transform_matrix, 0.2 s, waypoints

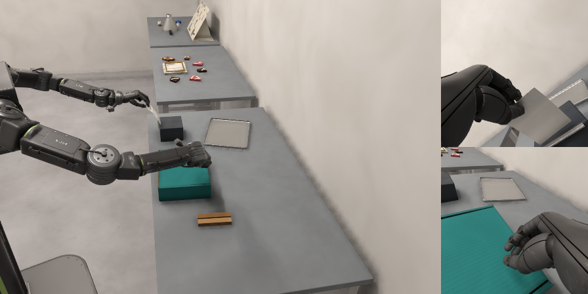R 647 -300 126, -15 51 -85, 96 27 0, 3, tips 12 31 104, 20 47 105, 5 47 105, -8 33 56, -18 33 50. L 645 172 170, 69 -26 -67, -63 23 -74, 0, tips 13 -35 104, 20 -45 104, 5 -44 104, -8 -33 50, -18 -34 45. Base. Camera 118 -1327 945, 45 71 -54, 86 -52 3
right matrix: -0.229 0.962 -0.149 0.647 0.816 0.273 0.509 -0.300 0.530 -0.005 -0.848 0.126; gripper: 0.003; thumb: 0.012 0.031 0.104; index: 0.020 0.047 0.105; middle: 0.005 0.047 0.105; ring: -0.008 0.033 0.056; little: -0.018 0.033 0.050
left matrix: -0.350 -0.630 0.693 0.645 -0.937 0.233 -0.261 0.172 0.003 -0.741 -0.672 0.170; gripper: 0.000; thumb: 0.013 -0.035 0.104; index: 0.020 -0.045 0.104; middle: 0.005 -0.044 0.104; ring: -0.008 -0.033 0.050; little: -0.018 -0.034 0.045
base: 0.000 0.000 0.000

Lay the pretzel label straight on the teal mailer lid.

right matrix: -0.229 0.962 -0.148 0.647 0.816 0.273 0.509 -0.300 0.530 -0.005 -0.848 0.126; gripper: 0.004; thumb: 0.013 0.031 0.104; little: -0.018 0.032 0.050
left matrix: -0.352 -0.631 0.691 0.644 -0.936 0.234 -0.263 0.172 0.004 -0.740 -0.673 0.174; thumb: 0.014 -0.043 0.101; index: 0.019 -0.041 0.103; middle: 0.004 -0.040 0.103; ring: -0.008 -0.034 0.048; little: -0.018 -0.035 0.043
